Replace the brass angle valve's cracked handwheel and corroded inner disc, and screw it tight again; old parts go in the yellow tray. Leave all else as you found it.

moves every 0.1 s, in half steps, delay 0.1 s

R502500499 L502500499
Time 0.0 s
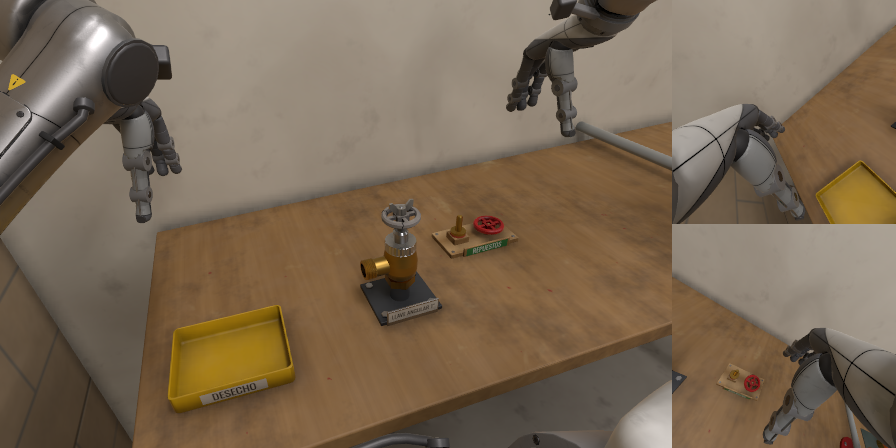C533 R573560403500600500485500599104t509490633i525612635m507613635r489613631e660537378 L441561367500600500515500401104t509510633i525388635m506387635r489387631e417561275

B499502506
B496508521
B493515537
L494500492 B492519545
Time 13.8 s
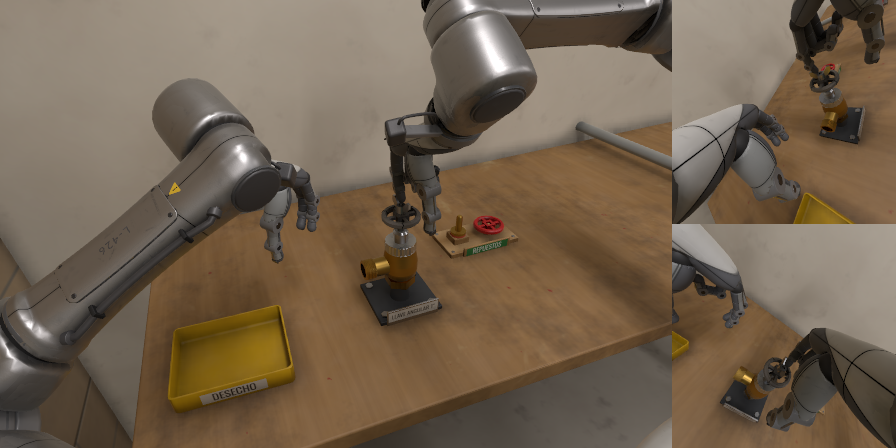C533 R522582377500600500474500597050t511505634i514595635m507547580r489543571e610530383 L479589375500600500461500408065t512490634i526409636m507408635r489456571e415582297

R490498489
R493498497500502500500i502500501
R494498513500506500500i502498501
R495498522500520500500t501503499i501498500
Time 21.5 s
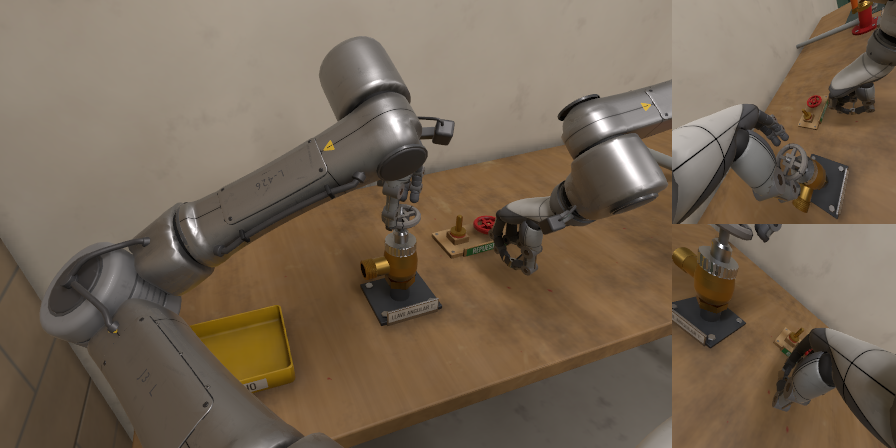C533 R567617386500600500462500593000t518541622i519565624m507549568r489546560e658541377 L520585384500600500461500408065t512490634i526409636m507408635r489456571e437577332

R503542497 Li500505500
R501528498 Lt501495500i500505500m500505500
R501518498t501508497i500493497 L501500498500498500500t501496500i500505500m500504500
Rt501503499i500497499 Lt500498500i500501500m500502500
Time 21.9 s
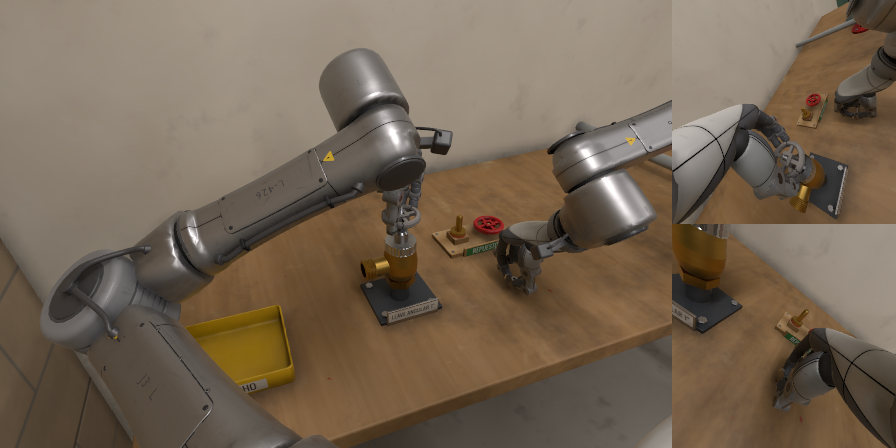C533 R569629386500600500471500596000t518541622i519565624m507549568r489546560e655546380 L520587384500600500461500408056t513485634i526413636m507413635r489456571e437579331

R499504497t500499500i501500500 Lt500492499i500503499m500503499r500500498
Ri501501500 L501500498500498500500t501486498i499506499m500506498r500500497
R501500498500498500500t500499500i500501500 Lt501485498i499507499m500507498r500500497
Rt500499500i500502500 L501496498t501484498i499509500m500509499r500500497
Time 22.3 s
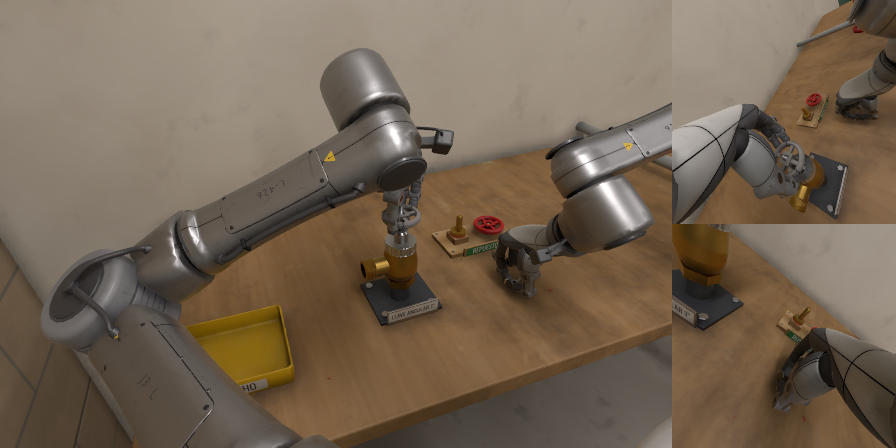C533 R569630386500600500471500596001t518540623i520566624m507549568r489546560e655547381 L520587384500600500462500408052t513483634i526415635m507415635r489456569e437579332

R501498498500498500500t500498500i500503500 L500494496t501485498m500508499r500500497
R501488498t499492500i499505500m500499504r500499504 L499492497t501486498i499507499m500507499r500500497
R501472498t498489500i498508500m500498507r500497507 L501492498t500488499m500506499r500499497
R501458498m500498508r501497507 Lt500490499i500506499r500499497
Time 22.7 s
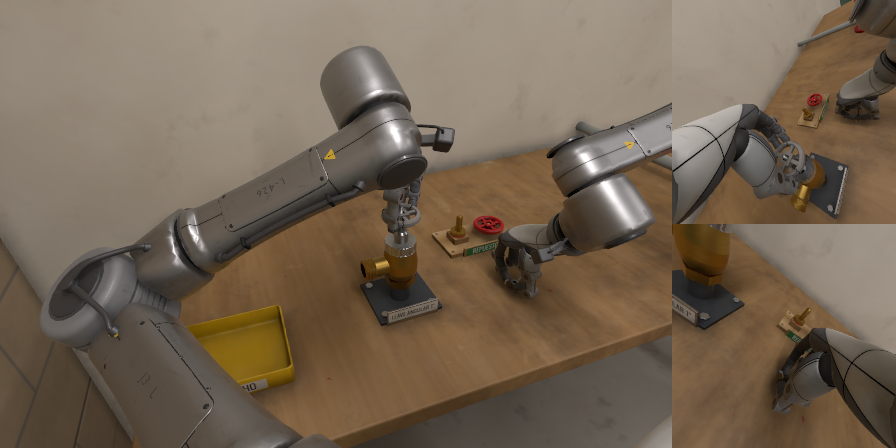C533 R569629386500600500470500595006t517537623i519570624m507548569r489546561e655546380 L519587384500600500462500407051t513483634i526415636m507415635r489456566e437578332

R501452498i499502500m500500507r500499506 Lt500490499i500505500m500505499r500499497
R498446499m500500505r500500504 Lt500491499r500499497
R499440497r500500503 Lt500491499
R501434498 Lt500492499i499504499m500504499r500499499
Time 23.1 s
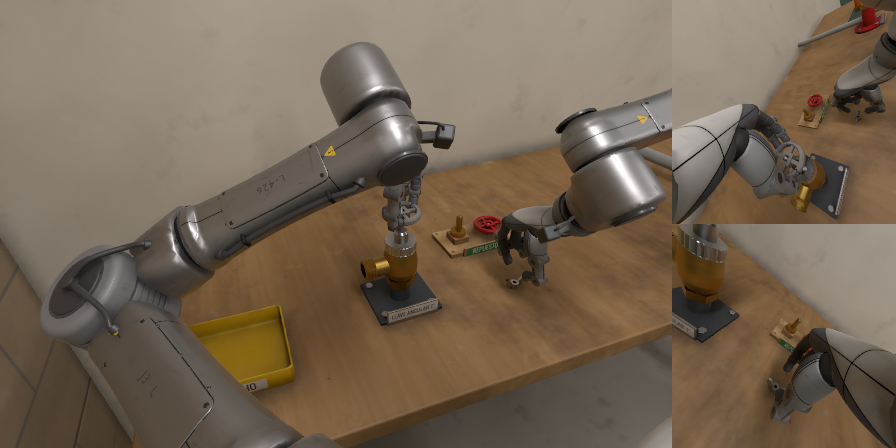C533 R569620386500600500470500595016t516528623i518575624m507547579r489543569e658541377 L520586384500600500462500407052t513483634i526415636m507415635r489455562e437578332

R501432498r500500501e515462476 Lt500492499
R501450498 Lt500492499
R499478497 Lt500491499i500505500
Lt500490499m500505499
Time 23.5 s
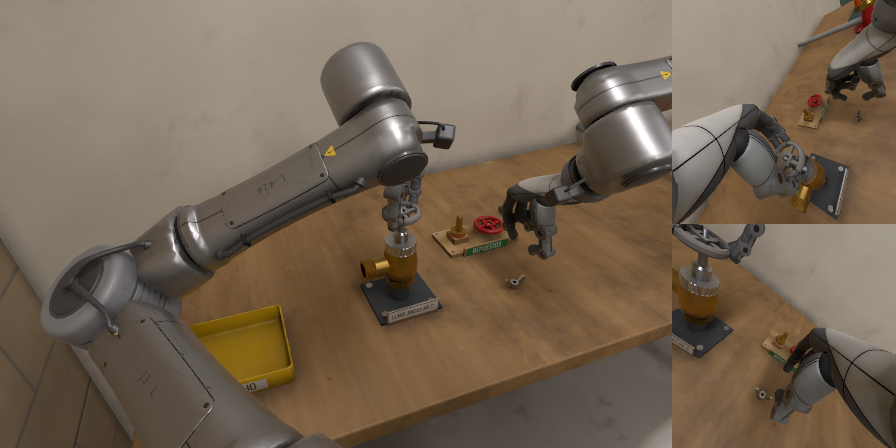C533 R569607386500600500470500595016t516528623i518574624m507547580r489543571e660534373 L520586384500600500462500407052t513483634i526415635m507415635r489454561e437578332

Lt500489499i499506500m500506499
Lt500489499
Lt500490499m500505499
Lt500491499i500505499
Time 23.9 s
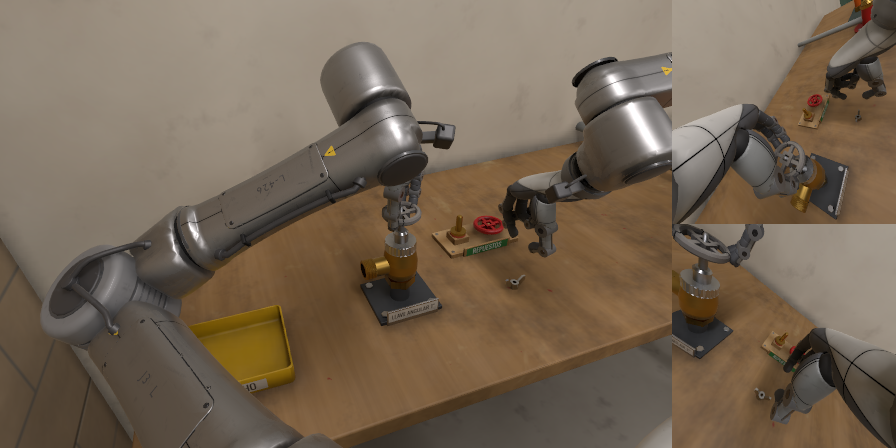C533 R569607386500600500470500595016t516528623i518574624m507547580r489543571e660534373 L520586384500600500462500407052t513483634i526415636m507415635r489454561e437578332

Lt500491499
R498500499 Lt500491499
Lt500491499
Lt500491499
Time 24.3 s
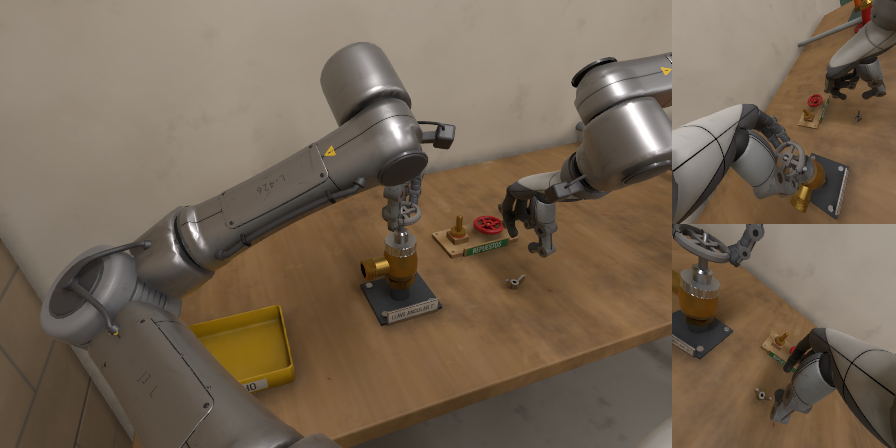C533 R569607386500600500470500595016t516528623i518574624m507547580r489543571e660534373 L520586384500600500462500407052t513483634i526415635m507415635r489454561e437578332

Lt500491499
L499496497t500491499
L499486497t500491499
L502476496t500491499
L502466496t500491499
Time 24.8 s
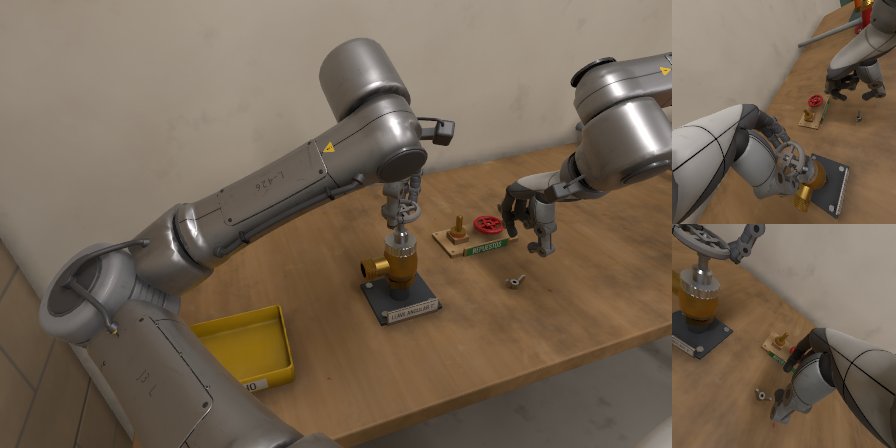C533 R569607386500600500470500595016t516528623i518574624m507547580r489543571e660534373 L519585384500600500462500407052t513483634i526415635m507415635r489454561e437577332

L493462495t500491499
R501500498 L471466487t500491499
L447476477t500491499
L423488466t500491499
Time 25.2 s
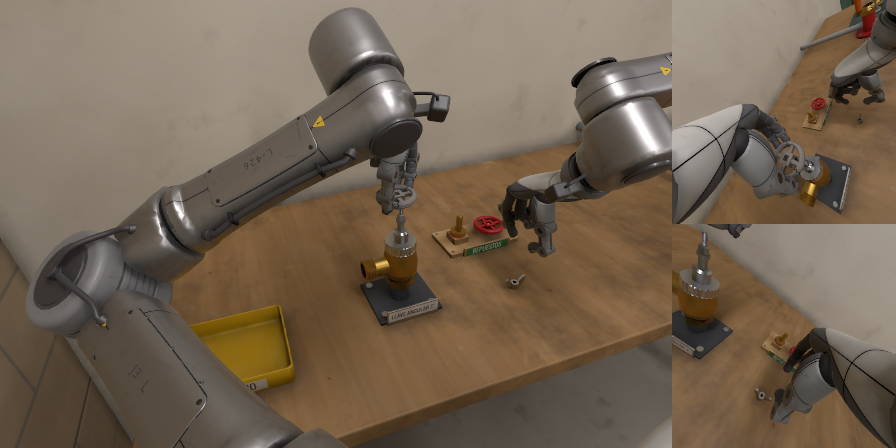C533 R569607386500600500470500595016t516528623i518574624m507547580r489543571e660534373 L516577382500600500462500407052t513483634i526415635m507415635r489454561e436572331

L409502458t500491499
L403518458t500491499
L407532459t500491499
L408542460t500491499
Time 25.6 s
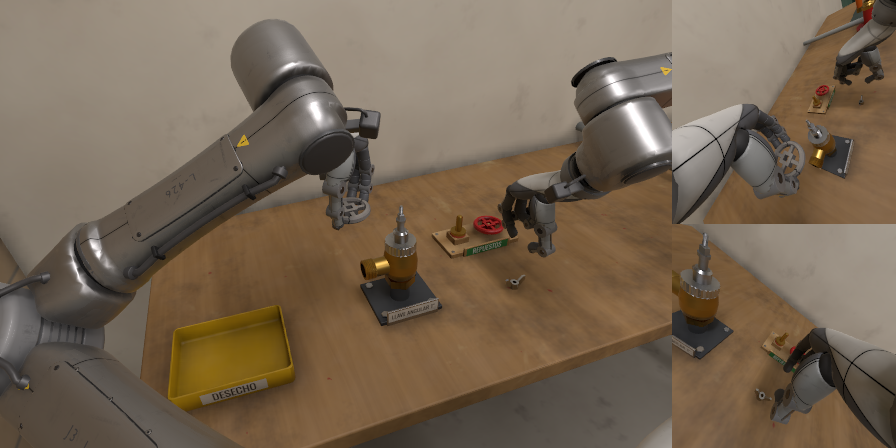C533 R569607386500600500470500595016t516528623i518574624m507547580r489543571e660534373 L498579375500600501462501407052t513483634i526415635m507415635r489454561e424574316

L413550460498502499500t500491499e455542399
L417554461t500491499e462540398
L418558464t500491499
L418560464499500502500t500491499i499505500
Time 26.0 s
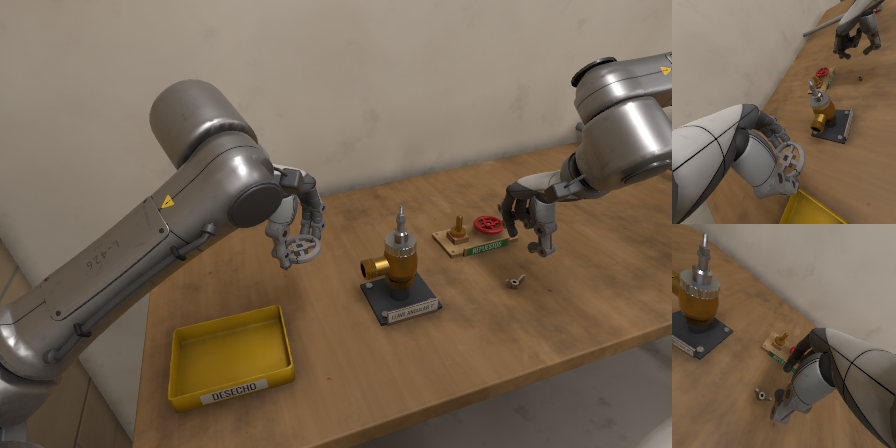C533 R569607386500600500470500595016t516528623i518574624m507547580r489543571e660534373 L480589367501600500461500408052t513483634i526415635m507415635r489454561e414582295

L419562465t500491499
L419562465t500491499
L421560466t500491499
L422560464t500491499e497516403
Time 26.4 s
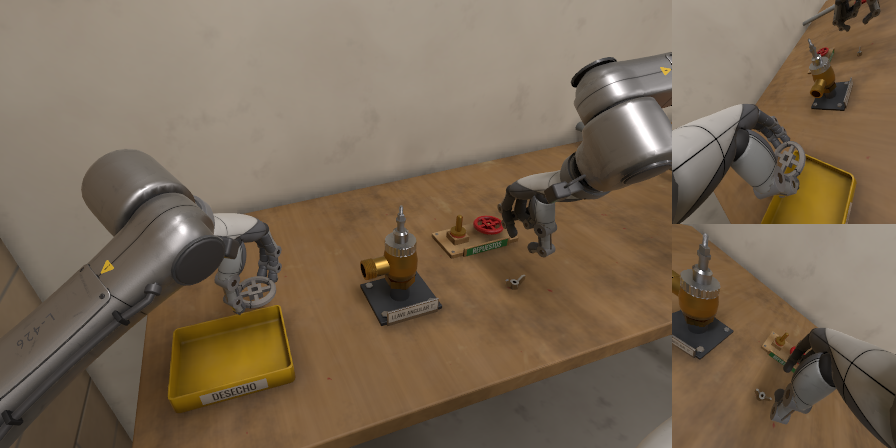C533 R569607386500600500470500595016t516528623i518574624m507547580r489543571e660534373 L463602360501600500461500408052t513483634i526415636m507415635r489454561e409586272

L429556467499502502500t500491499e501516422
L441544474t500491499i499504499m500504499
L462530483t500492499
L481514489t500492499
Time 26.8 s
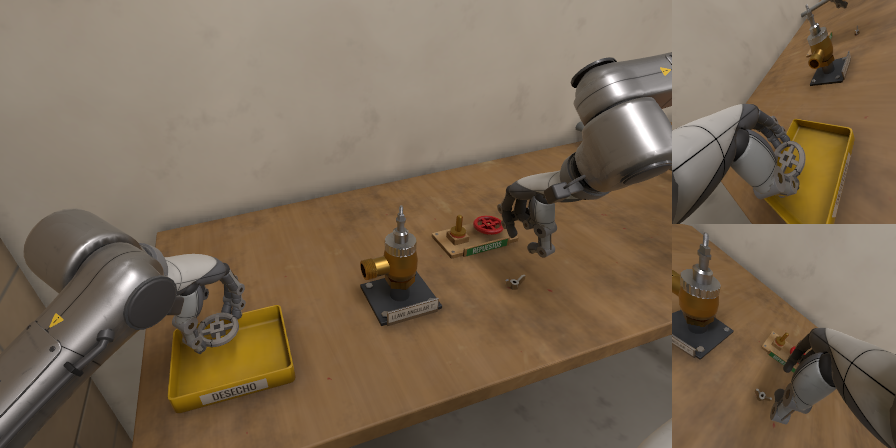C533 R569607386500600500470500595016t516528623i518574624m507547580r489543571e660534373 L449612354500600500460500408052t513483634i526415635m507415635r489454561e409589255

Lt500490499i500505500m500505499
Lt500489499
Lt500489499
Lt500489499
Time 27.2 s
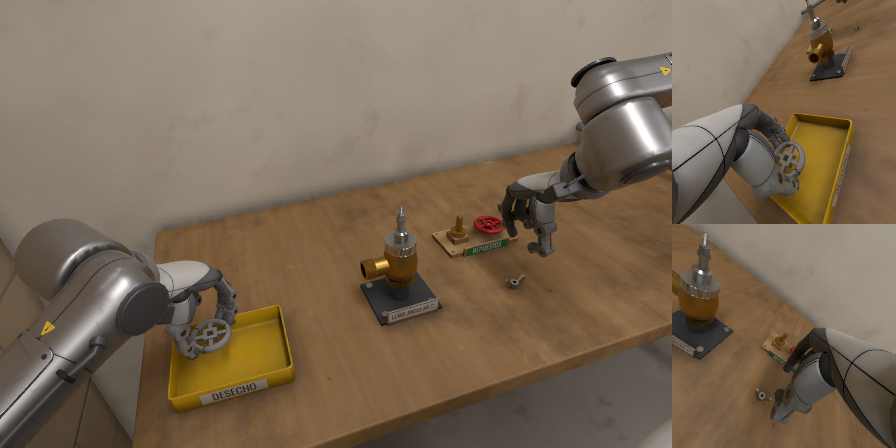C533 R569607386500600500470500595016t516528623i518574624m507547580r489543571e660534373 L448613354500600500460500408052t513483634i526415636m507415635r489454561e409589252

Lt500490499
L503500499t500491499
Lt500491499
Lt500491499m500504499
Lt500492499
Lt500492499
Lt500492499i499504499
Rt499498502i500503503m500500503 Lt500491499
Rt498490508i501513509m499503519 Lt500491499
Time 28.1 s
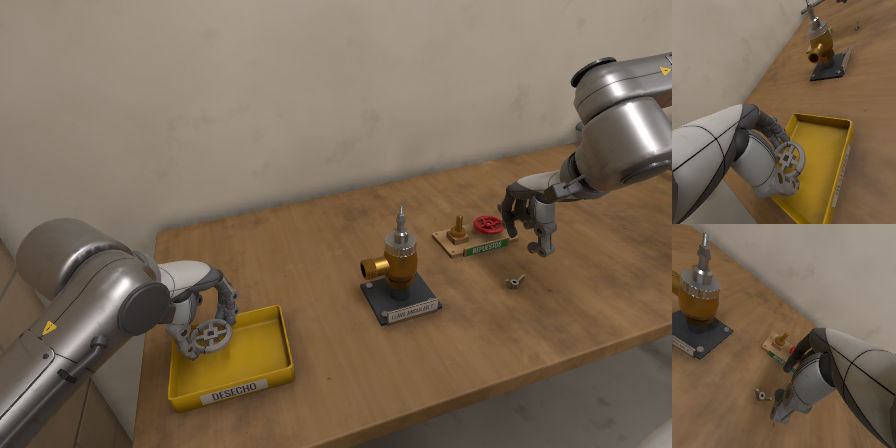C533 R569607386500600500470500595016t516528623i518574624m507547580r489543571e660534373 L448613354500600500460500408052t513484634i526416636m507415635r489454561e409589253

Rt495476512i503527512m498518541 Lt500491499
Rt494468508i504530507m499550549 Lt500491499
Rt496473502i506521501m501561533 Lt500491499
Ri506510498 Lt500491499
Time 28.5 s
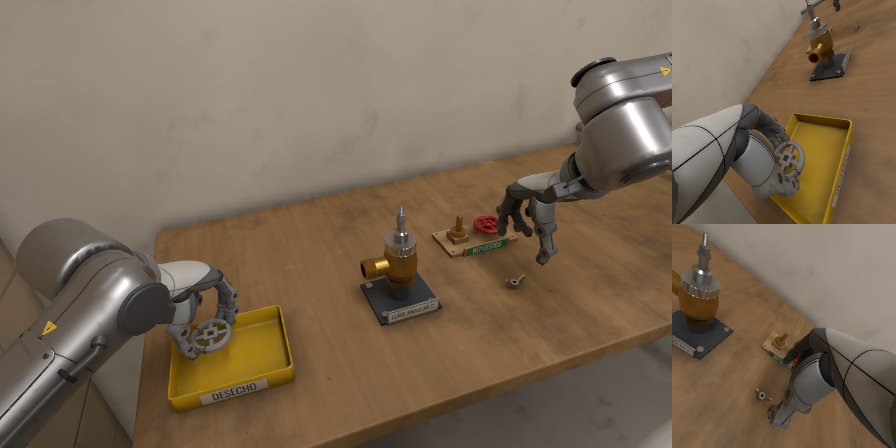C533 R569607386500600500470500595064t511505635i520603637m505566624r489543571e660534373 L448613354500600500460500408052t513484634i526415635m507415635r489454561e409589253

Rm501521500 Lt500491499
Lt500491499
R501500498500502500500t500502501i500501500m500499500 L501502498t500490499
R496494498500524500500t501506501i500498500m500494500 L501512498t500489499i499505500m500505500
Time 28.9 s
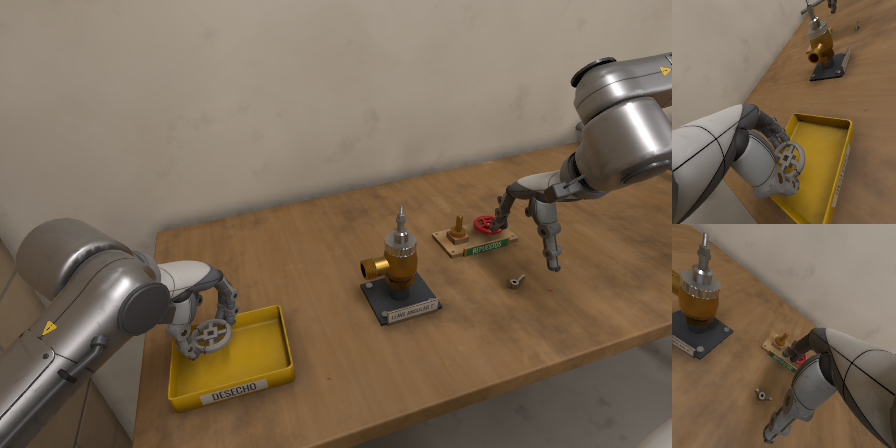C533 R569607386500600500470500595104t509490633i526610636m506612635r489543571e660534373 L448613354500600500460500408052t513484634i526415635m507415635r489454561e409589253

R490486498500552500500t501509501i500494500m500491500 L503526499t500489499
R482476496502572501500t501509500i500491500m500490500 L500534500503500499500t500489499m500505499
R476468496502582501500i500490500m500490500e386464526 L500536500t500490499
R471460496501590498500i500490499m500489500e377462521 L501536498t500491499
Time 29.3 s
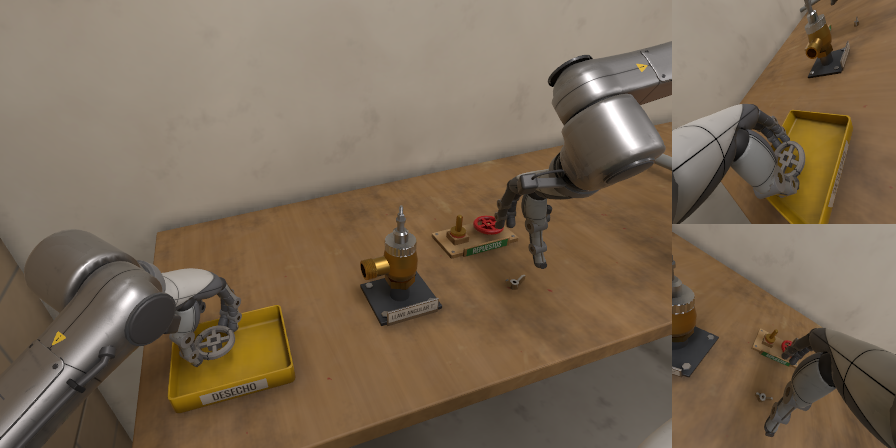C533 R567604386499600500500500600088t510499635i525604636m506603635r489543571e649531377 L448618354500600500460500408052t513483634i525415636m507415636r489454561e410592252

R467454496499594497500t501502499i500490500m500489500e375448502 L501536498t500491499
R465452496499598497500t501506500i500490500m500495500e374420473 L501532498t500491499m500504499
R463450495501602498500t501509500i500495500m500495500e376400448 L501522498t500493499i500504499
R462450497501606498500t502510500i500496500e384410441 L503510499t500497500i500502500m500502500
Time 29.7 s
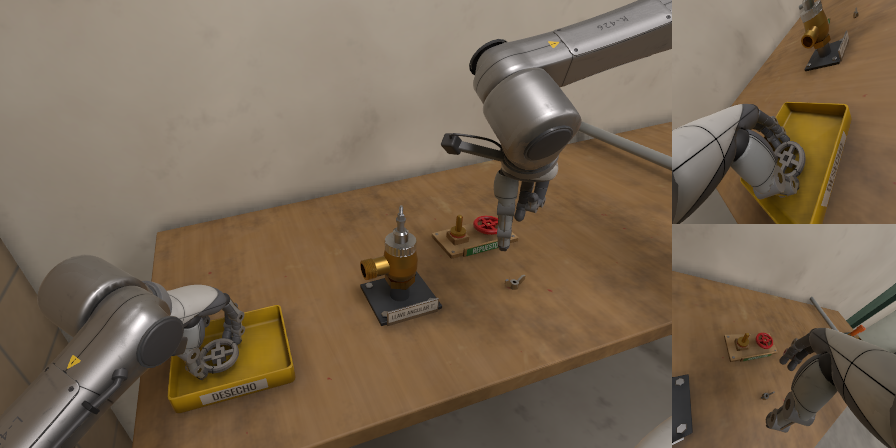C533 R561596385500600499560501580070t511504634i525591636m506590635r489543571e625520377 L448625354500600500460500408052t513483634i525415636m507415635r489454561e411597250

R461452498501606498500t500501500e397440451 L503502499500498500500t500499500i500499500m500499500
R461454500500608500500t500499500i500499500e411468463 Lt500501500
R459458499502610501500t500501500e428496484 Li500499500m500499500
R454464495502610501500t501504500e443516501 Lt500501500i500499500m500499500
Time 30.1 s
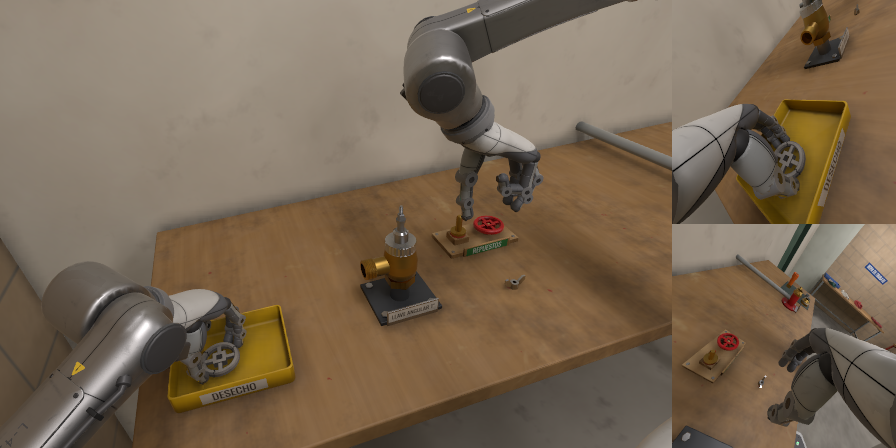C533 R552586385500600500599500516061t512510634i525587635m506588635r489543571e604506367 L448626354500600500461501408055t513485634i526414636m507414635r489454561e411597250

R451470496499610502500t501505500e456526511 L503498499500498500500t500502500i500497500m500497500
R449476497499610502500i500497500m500497500e469528515 L503492499t499504500i500495500m500495500r500501502
R447482496499610502500t500501500i500499500m500499500e486532522 L501480498r500501505
R445490496499610502500 L501464498i500498500r500501506
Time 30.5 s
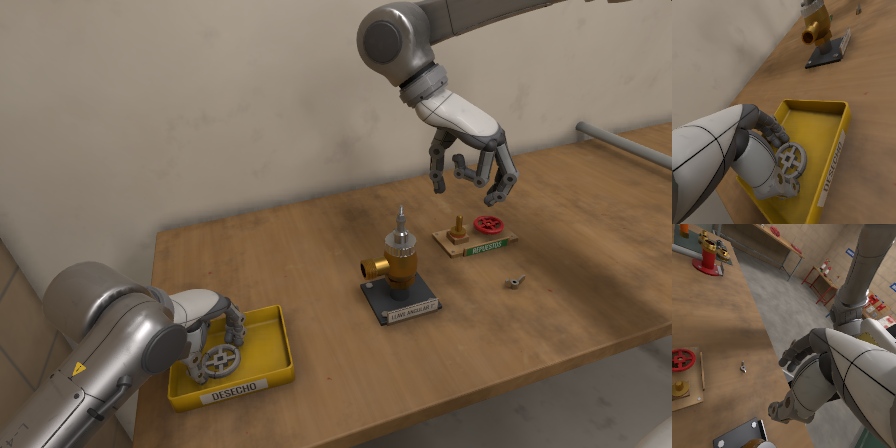C533 R542579385500600501581500441056t513514634i525586635m506587635r489543571e594510368 L448626354501600500462501408060t512487634i526411636m507411635r489454561e411597250

R445496496498608504500i500501500 L503454499t500498500i500501500m500501500r500502508
R445500496498606504500 L506440501t501494500i500505500m500505500
R443504495499604502500 L508426501t501491500i500508500m500509500r500501504
R448514495501602503500e543502512 L517408505t502490500i500510500m500510500
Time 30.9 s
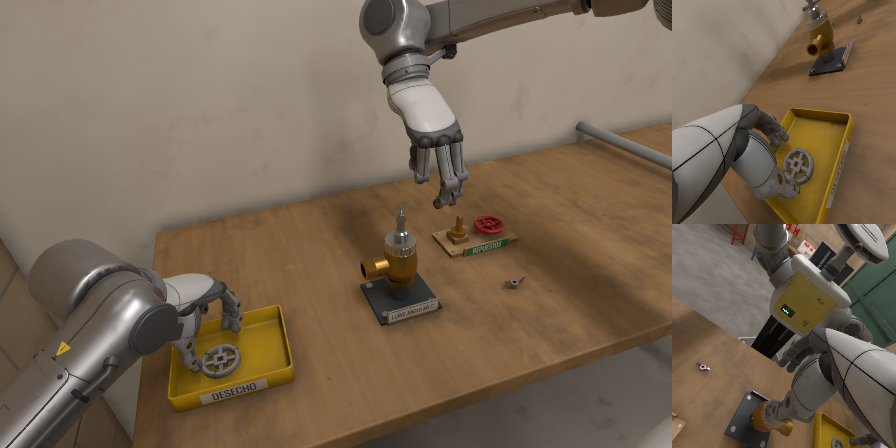C533 R530577384501600501518500402055t513515634i525586635m506586635r489543571e595514371 L448617354500600500462501408059t512487634i526411636m507411635r489457570e410592252

R452526494500598504500e551498509 L525400509t502490500i500511500m500511500
R469540495500592504500e560490502 L528410510t502490500i500511500m500511500
R488550497500588504500e563482497 L523430508t501496500i500505500m500505500
R500552496500582504500e565478491 L514460502t500497500i500504500m500504500
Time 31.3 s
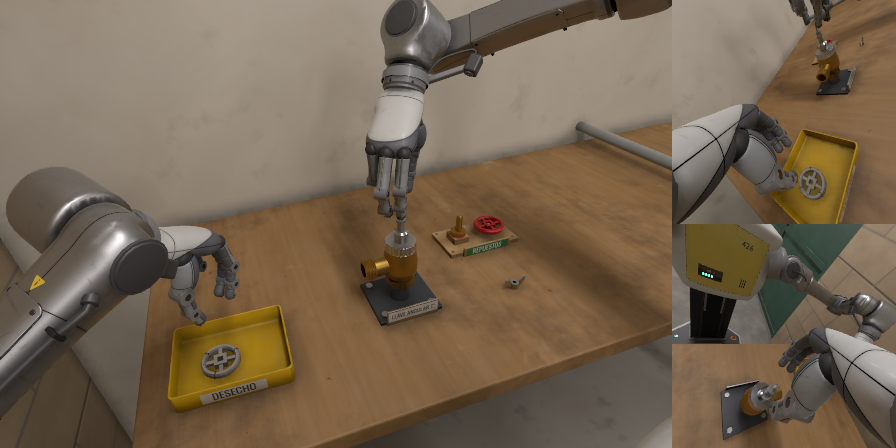C533 R519582384502600500450501413055t513515634i525586635m506586635r489543571e602513372 L452598356500600500462500408033t514474634i526425636m507425636r489457572e408582259

R506546496502576505500 L507484499t500500499
R504550495503552503500 Lt500495499i499504499m500504499r500500499
R504556495501522503500 Lt500499500i500501500m500501500r500499500
R503556497 Lt500499500i500502500m500501500
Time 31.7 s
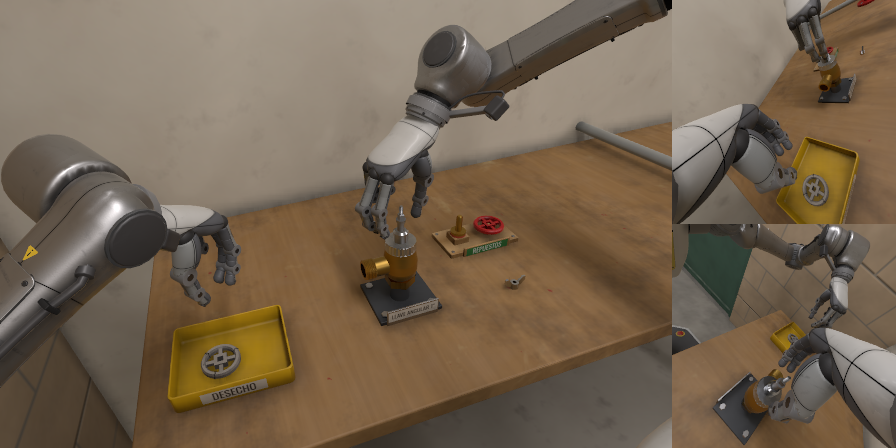C533 R519591384501600500414501449055t513514634i525586635m506586635r489543571e612509370 L454593356500600500462500408026t515471634i525429635m507429635r489457571e408579261

R503540497 L502500501t500502500i500499500m500499500
R503522497 Lt500500501i500499500
Lr500501500
hold
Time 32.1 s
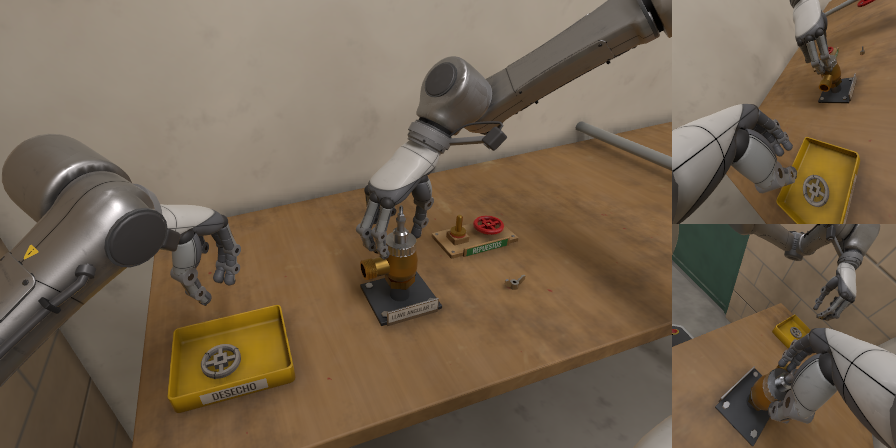C533 R519600384500600500413500450055t513514634i525586635m506586635r489543571e612513373 L454593356501600500462500408025t515471634i525429635m507429635r489456572e408579261

Lt500499500
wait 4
R503498497
hold
hold
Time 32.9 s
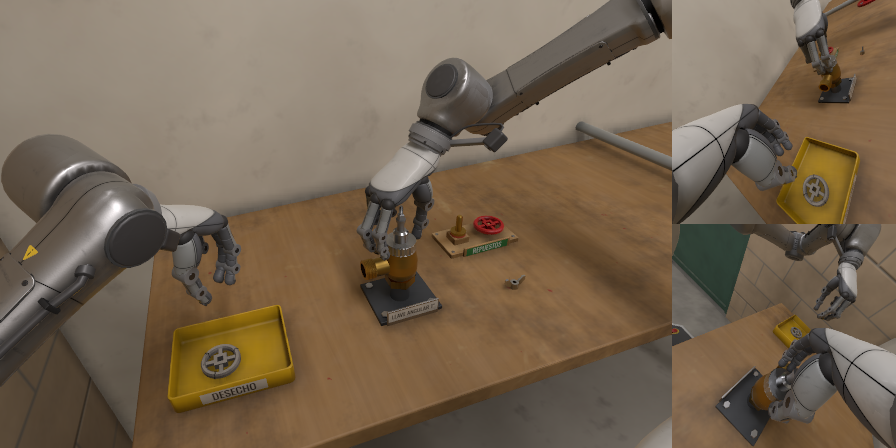C533 R519600384500600500413500450055t513514634i525586635m506586635r489543571e612513373 L454593356501600500462501408025t515470635i525429635m507429635r489457572e408579261

hold
Rt500503500i500497500m500497500
Rt501506500i500494500m500494500
Rt501509500i500491500m500491500
R503500499500498500500t502511500i500495500
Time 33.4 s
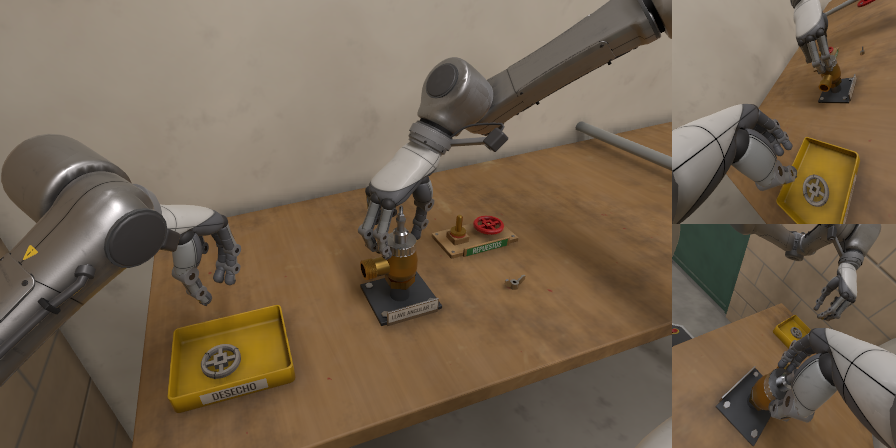C533 R519600384500600500413500450048t513518634i525582635m506582635r489543571e612513373 L454593356501600500462501408025t515470635i525429635m507429635r489457572e408579261

Rt500499500i500495500m501495500
R501500498t500506499i500497499m500497499
R501500498500498500500t501518496i499491498m500492497r500500497
R503500499502496501500t503530492i499487497m500487495
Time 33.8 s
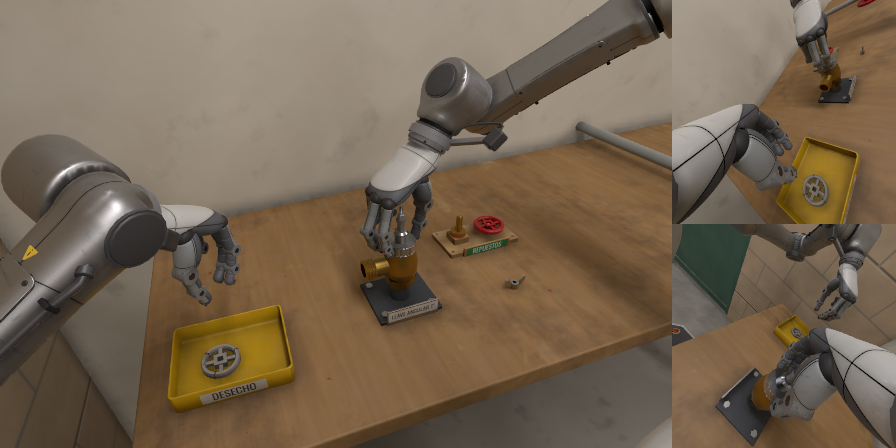C533 R519600384500600500414500449044t513519634i526578635m507579636r489543571e612513373 L454593356501600500462501408025t515470635i525429635m507429635r489457572e408579261

R503500499502488501500t503531492i498486497m500486496r500500497
R501500498500480500500t503531491i498484496m500485495r500500497
R501500498500468500500t503531492m500484495r500500497
R501500498500458500500t503531492r500500497
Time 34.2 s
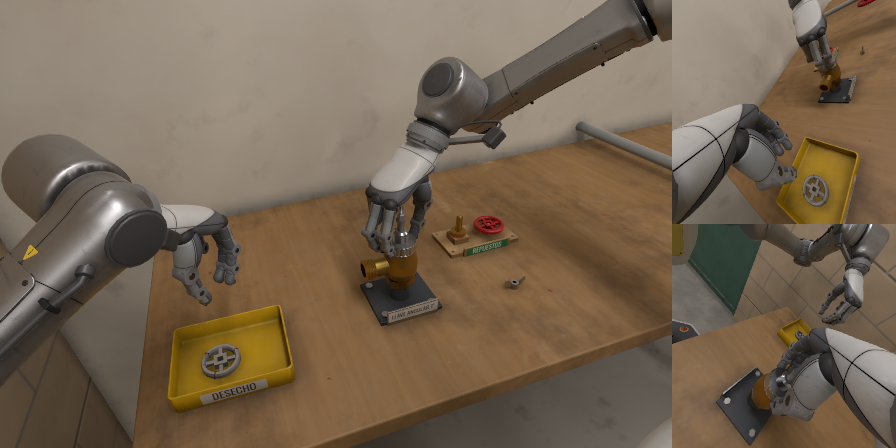C533 R520600384500600500419500441041t514521634i525578635m506579635r489543567e611514374 L454593356500600500462501408025t515470635i525429635m507429635r489457572e408579261

R501500498500444500500t503531492r500501497
R501500498500432500500t502528493i499486497m500486496r500501497
R501500498500418500500t502522495i499489498m500489497r500501497
R499500497501406498500t501518496i499491498m500491497e414538506
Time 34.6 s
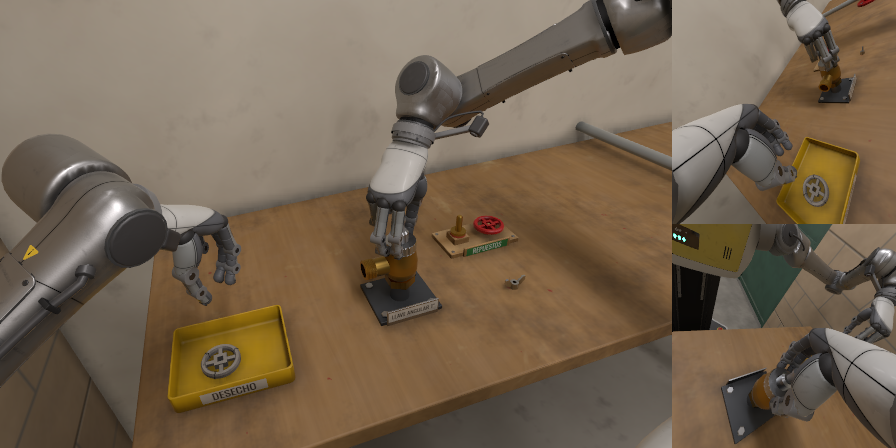C533 R520600384499600500449500414041t514521634i526578635m506578635r489544563e605520377 L454593356500600500462500408025t515470635i525429635m507429635r489457572e408579261

R499500497501392498500t501515497i498492499m500492498r500501498
R499500497501384498500t501513498i499493499m500493498r500502499
R499500497501380498500t501513498i499494499e399530477
R499500497501380498500t501513498
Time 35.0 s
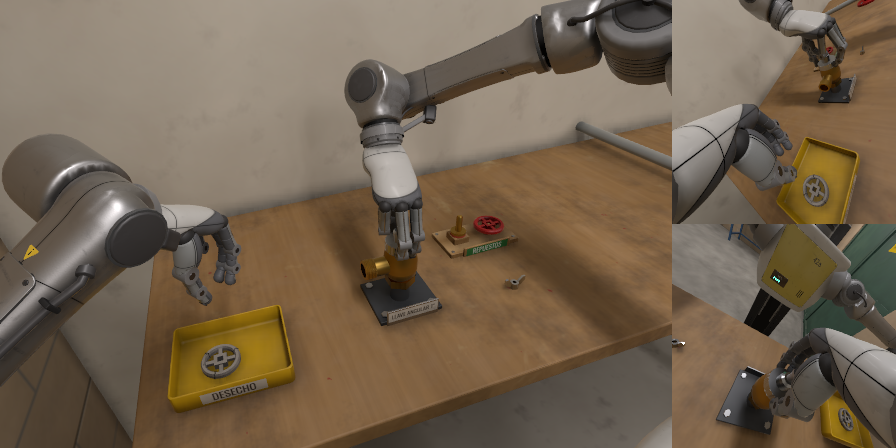C533 R520600384499600500522500402042t514520634i526578635m506579635r489546560e588528377 L454593356500600500462500408025t515470635i525429635m507429635r489457572e408579261

R499500497501378498500t501514498i499493499
R499500497501378498500t501514498e437486459
R499500497503378499500t501514498
R498500495503378499500t501514498i498492499m500492498
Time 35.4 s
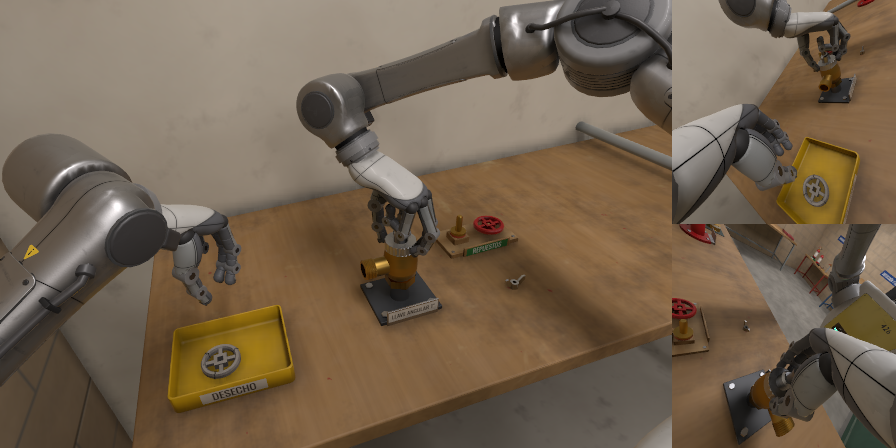C533 R520600384499600499587500451042t514520634i526579636m506579635r489547560e573528371 L454593356500600500462500408025t515470635i525429635m507429635r489457572e408579261

R498500495503378499500t501514498e494450465
R500500496503378499500t501513498
R500500496503378499500t501512498i499491498
R500500496500378500500t501512498e545450487
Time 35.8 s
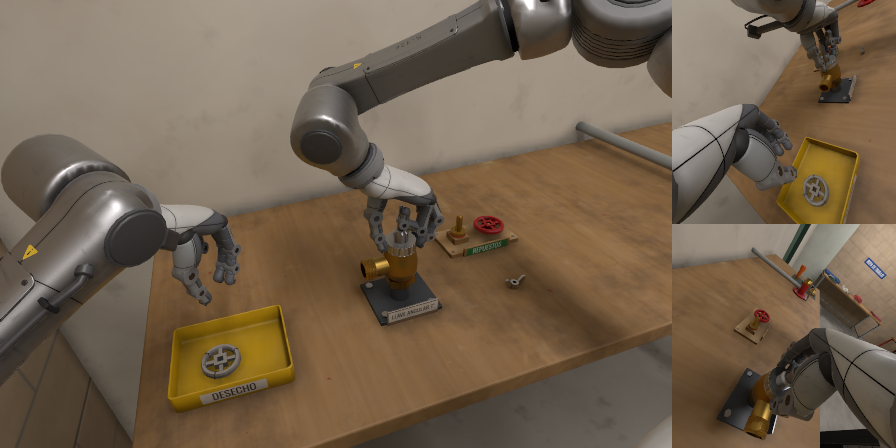C533 R520600384500600500594500534042t514521634i526579636m506579635r489547560e572519364 L454593356501600500462501408025t515470635i525429635m507429635r489457572e408579261

R500500496500378500500t501512498
R500500496500380500500t501512498
R500500496500378500500t501513498
R500500496499378502500t501514498e604488528
